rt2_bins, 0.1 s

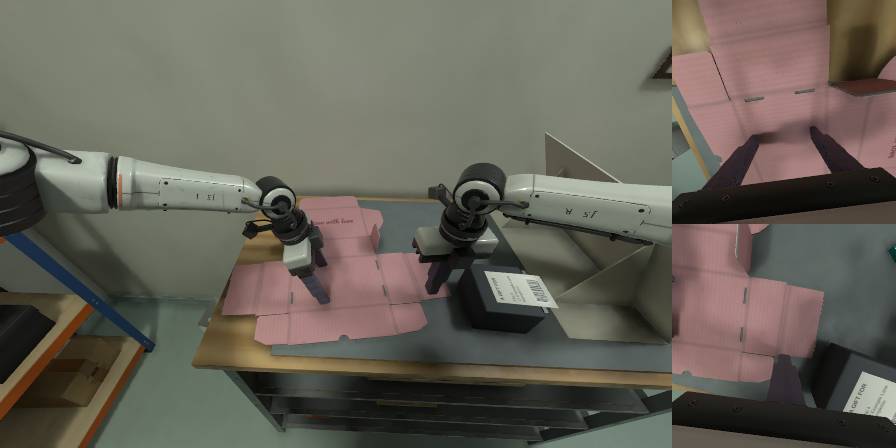R 456 -211 60, 1 0 -100, 9 -100 0, 0. L 499 32 27, 2 -29 -96, 100 8 0, 94. Base. Head 0 42. Camera 151 0 520, 74 0 -67, 0 -100 0

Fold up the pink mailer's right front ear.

0 122 127 126 128 128 128 254 128 128 128 128 128 128 67 128 128 128 128 128
